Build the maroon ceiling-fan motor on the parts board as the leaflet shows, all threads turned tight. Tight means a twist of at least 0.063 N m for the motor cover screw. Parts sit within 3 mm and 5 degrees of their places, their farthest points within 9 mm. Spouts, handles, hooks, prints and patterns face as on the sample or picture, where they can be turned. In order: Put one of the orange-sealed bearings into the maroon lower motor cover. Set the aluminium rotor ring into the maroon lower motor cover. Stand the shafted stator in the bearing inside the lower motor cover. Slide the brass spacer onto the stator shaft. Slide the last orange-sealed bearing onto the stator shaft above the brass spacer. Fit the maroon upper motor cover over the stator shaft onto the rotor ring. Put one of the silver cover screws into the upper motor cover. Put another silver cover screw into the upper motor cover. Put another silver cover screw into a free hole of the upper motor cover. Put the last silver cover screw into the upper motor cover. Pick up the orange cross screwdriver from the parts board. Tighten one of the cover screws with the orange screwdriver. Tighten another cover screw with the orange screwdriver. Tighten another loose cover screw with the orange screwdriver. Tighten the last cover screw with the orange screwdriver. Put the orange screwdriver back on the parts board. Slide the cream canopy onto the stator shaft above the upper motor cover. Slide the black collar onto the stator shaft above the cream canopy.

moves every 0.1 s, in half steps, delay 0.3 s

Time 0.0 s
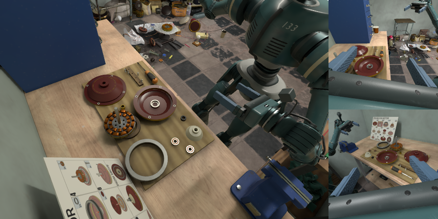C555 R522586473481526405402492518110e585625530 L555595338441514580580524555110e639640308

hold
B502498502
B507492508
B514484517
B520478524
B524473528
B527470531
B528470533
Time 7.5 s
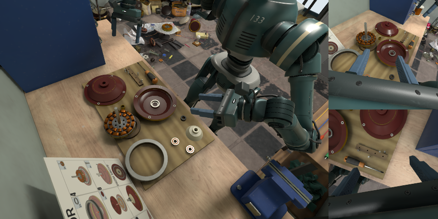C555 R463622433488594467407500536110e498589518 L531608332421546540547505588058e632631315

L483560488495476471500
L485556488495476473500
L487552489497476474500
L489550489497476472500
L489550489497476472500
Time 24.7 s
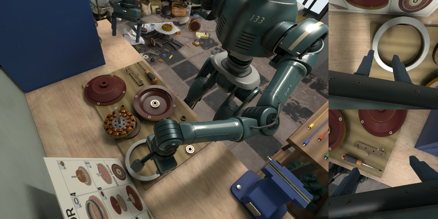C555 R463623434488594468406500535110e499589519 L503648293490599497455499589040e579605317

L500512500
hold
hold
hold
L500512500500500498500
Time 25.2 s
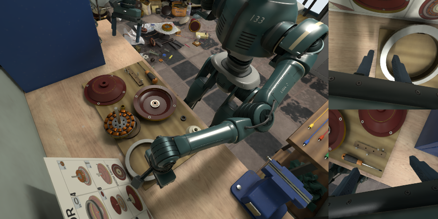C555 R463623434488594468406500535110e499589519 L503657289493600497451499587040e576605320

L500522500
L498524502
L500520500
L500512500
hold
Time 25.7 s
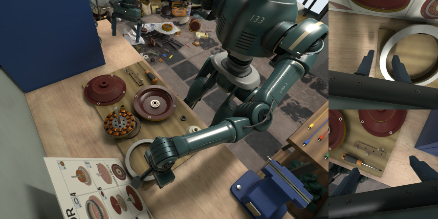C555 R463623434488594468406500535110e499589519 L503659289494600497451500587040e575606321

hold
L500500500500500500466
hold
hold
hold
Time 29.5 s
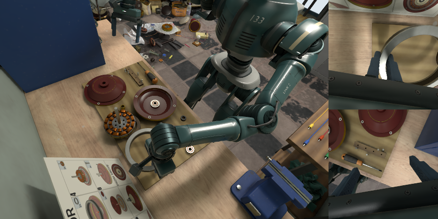C555 R462623434488594468406500535110e499589519 L503648296493600497457499590015e578604318

L498480602504516502500e495508506
L496482604504516502500e490492503
L496484602504516500500e488476499
L496488602504518500500e484474502
L498496600506520503500e479494514
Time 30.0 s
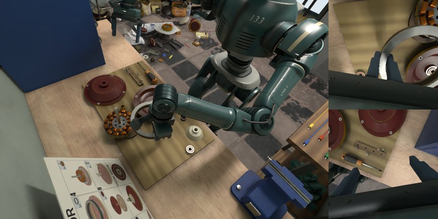C555 R463623434488594468406500535110e499589519 L502642323493600498473500596015e579609320

L497514588506518503500e482512520
L499528570504516500500
L500532542504512500500
L500526520506508501500
L500514504
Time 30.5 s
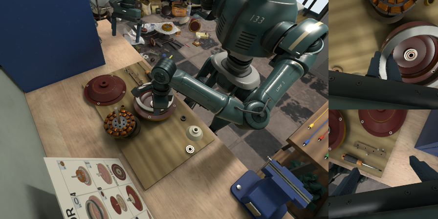C555 R463623434488594468406500535110e499589519 L501644348492600499490500599015e574607322

L500504500
hold
L502496502
hold
hold
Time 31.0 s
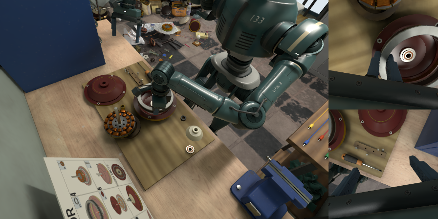C555 R462623434488594468406500535110e499589519 L501650352492600500495500600015e574610324

L500502500504500498500
L500510500
L500514502
L500512502
L500508502
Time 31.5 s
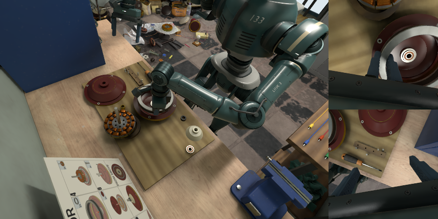C555 R463623434488594468406500535110e499589519 L501651352493600500495500600015e574611324

L500504502
L502500502504500498500
hold
hold
L502504504
L502506504506500499500
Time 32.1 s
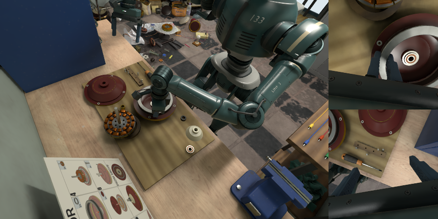C555 R463623434488594468406500535110e499589519 L501654352493600500494500600015e574612325

hold
hold
L500496500504500500500
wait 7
L500494500504500500512
L500502500500500500500
L502508502498500498500
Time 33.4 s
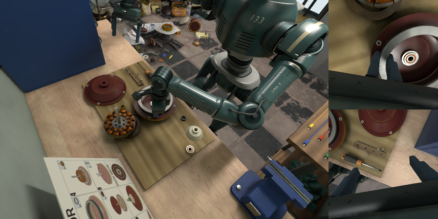C555 R463623434488594468406500535110e499589519 L501655352493600501494498600015e574612325

L502510504
hold
L502488502
L502464500
L497462490
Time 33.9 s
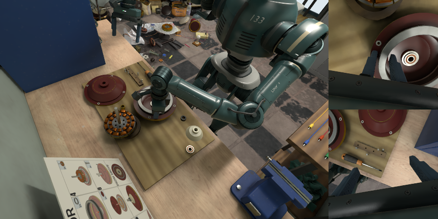C555 R463623434488594468406500535110e499589519 L501655353494600500494499600027e574612325

L494480475
L496502476
L499520488
L500528498
L500528500
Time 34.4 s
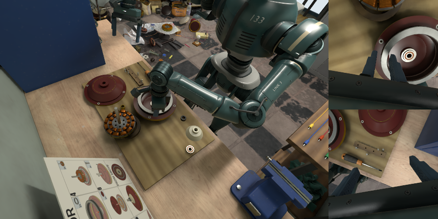C555 R463623435488594468406500535110e499589519 L501649350494600501494499600027e573609324

L500534500
L502540500
L502544500
hold
hold
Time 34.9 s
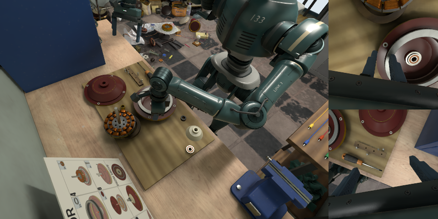C555 R463623435488594468406500535110e499589519 L500652349493600501494498600027e574610324

hold
L502540500
L502522500
L500500500
L498478500496500500500
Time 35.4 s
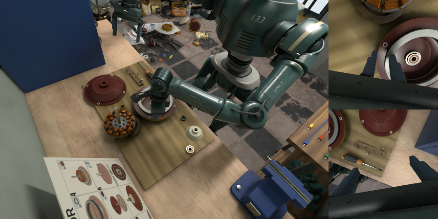C555 R463623435488594468406500535110e499589519 L500652349493600502494497600027e575611324

L492452497497498506513
L471432493497496512500
L445424487496494516500
L427424483496492518500
L420428480496490520500
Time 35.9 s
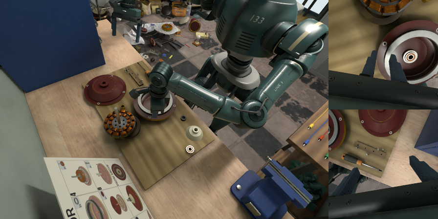C555 R463623435488594468406500535110e499589519 L499645348492600501493499600033e574608323

L414432480496490522500
L410440479498490524500
L414462480498488524500
L422484480496488524500
L447510487496492520500
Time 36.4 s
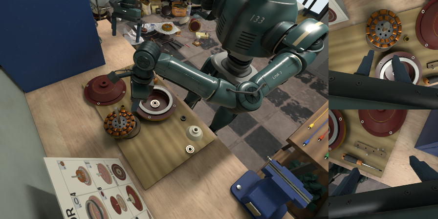C555 R463623434488594468406500535110e499589519 L478625343474596496485500599040e564595329

L475526493497496514500
L492524495499498508500
L498512498
hold
L500502502
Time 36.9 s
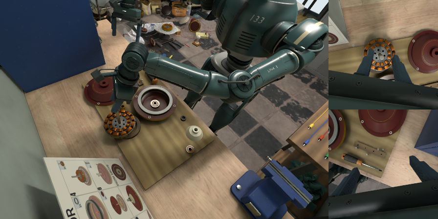C555 R463623434488594468406500535110e499589519 L463625340459591491478499597040e559591336

hold
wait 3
L500502498
hold
hold
hold
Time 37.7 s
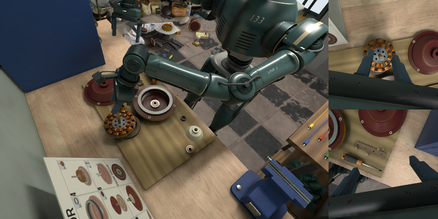C555 R463623434488594468406500535110e499589519 L463626340458590491478499597040e559593336

L500518502498498500500
L500534502
L500538502
L500534500
L500530500
L502526500
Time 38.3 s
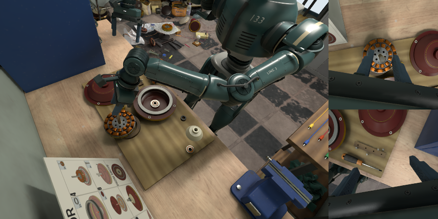C555 R463623434488594468406500535110e499589519 L463630340458590490477500597040e560594336

L502516500
hold
hold
L500500500500500500460
hold
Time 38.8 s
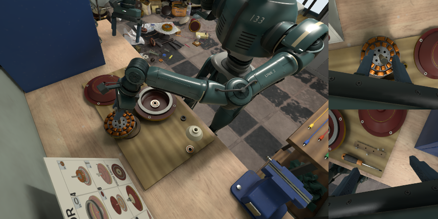C555 R463623434488594468406500535110e499589519 L463637340458590490477500597040e560598336

hold
hold
hold
hold
hold
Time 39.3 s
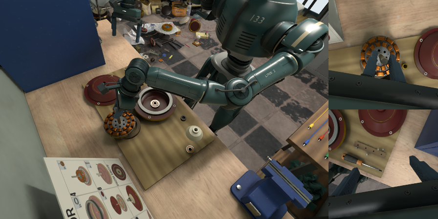C555 R463623434488594468406500535110e499589519 L463637340458590490477500597021e560598336

hold
L500486500
L498472500e500492502
L498458500e496486504
L502446504
L513432511500502504500
L526430523500504502500
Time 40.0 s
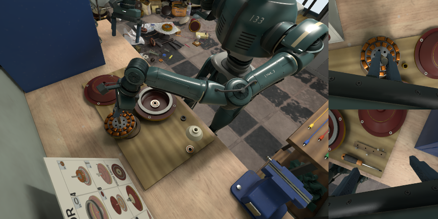C555 R462623434488594468406500535110e499589519 L463637339459591490477500597013e560598336

L548440541500508502500
L569454559500510502500
L578468566500510502500
L582478570502510502500
L582488570502510500500
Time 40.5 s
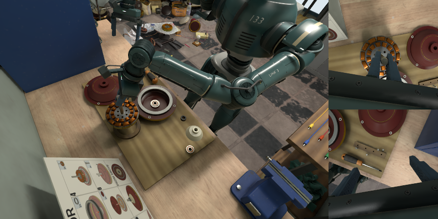C555 R462623434488594468406500535110e499589519 L469622345458590492480500598013e562594332

L580498568500510500500
L571516559500508502500e519536492
L558534548500508502500e518542496
L535536530500506500500e517532496
L517530514500504500500e513520495
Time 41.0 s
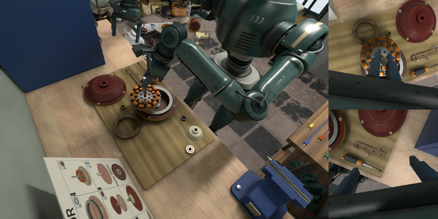C555 R462623434488594468406500535110e499589519 L491619363458590496489500599013e570599324

L506516505e506508497
L502504502
hold
hold
hold
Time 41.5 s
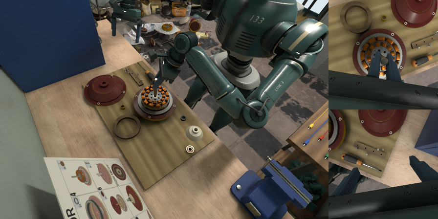C555 R462623434488594468406500535110e499589519 L499629370457590498494500600013e574607323

hold
hold
hold
L504490502
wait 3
L504498500
L504506500
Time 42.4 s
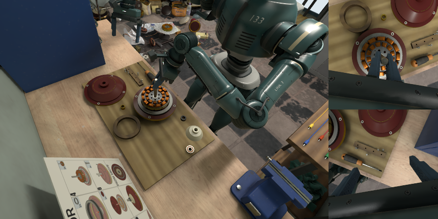C555 R462623434488594468406500535110e499589519 L499629370457590498494500600013e574607323

L504508500
L502502500
L502500502
L502500502
hold
hold
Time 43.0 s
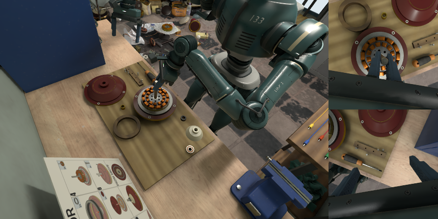C555 R462623434488594468406500535110e499589519 L499632370457590498494500600013e574609323

hold
L504500500
L504510500
L504516500
L502514500
L502518500
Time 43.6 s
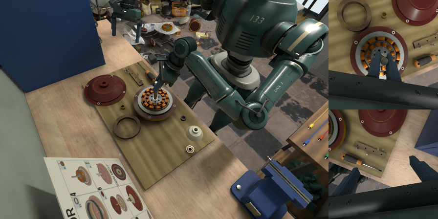C555 R462623434488594468406500535110e499589519 L499634370457590498494500600013e575609323

L502524500
L502534500
L502540500
L502542500
hold
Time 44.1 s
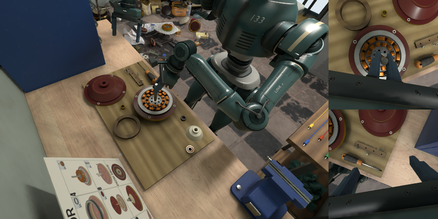C555 R463623435488594468406500535110e499589519 L499636370456590497494500600013e576611323

hold
L500524498
L498516498502500496510
L498512500502500496508
L500510500
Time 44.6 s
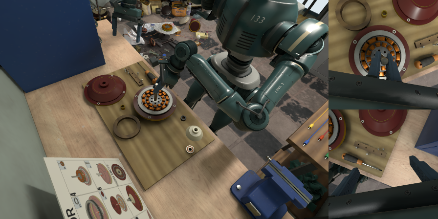C555 R463623435488594468406500535110e499589519 L499636370455589497494500600013e576611323

hold
hold
hold
hold
hold
